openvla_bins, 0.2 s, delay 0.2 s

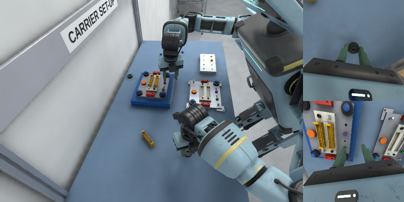R 97 -116 877, 7 65 76, 99 -16 5, 47. L 142 197 664, 8 70 71, 97 -23 11, 32. Base. Camera 670, -9 -70 -71

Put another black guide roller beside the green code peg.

100 112 144 129 97 100 110 149 102 146 128 128 128 0 128 128 128
